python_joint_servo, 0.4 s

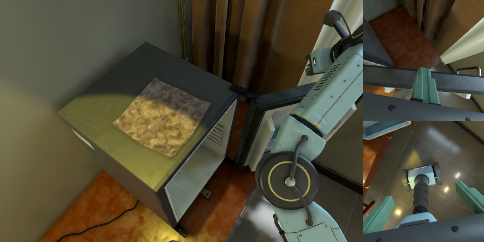R joints 129 29 -85 103 129 -104 80, 321 -96 1320, 0 0 -100, 0 -100 0, 110. L joints 109 20 -75 72 -104 97 48, 591 116 1312, 51 0 -86, -2 -100 -1, 0. Torso joints 351. Camera 188 505 1785, 55 -4 -83, -17 -98 -6
right.servo_j([2.252, 0.513, -1.490, 1.791, 2.259, -1.816, 1.390])
right.gripper.move(0.110)
left.servo_j([1.899, 0.349, -1.310, 1.249, -1.817, 1.686, 0.836])
left.gripper.move(0.000)
torso.move(0.351)

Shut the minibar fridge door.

right.servo_j([2.253, 0.513, -1.490, 1.791, 2.259, -1.815, 1.391])
left.servo_j([1.831, 0.266, -1.345, 1.039, -1.864, 1.558, 0.703])
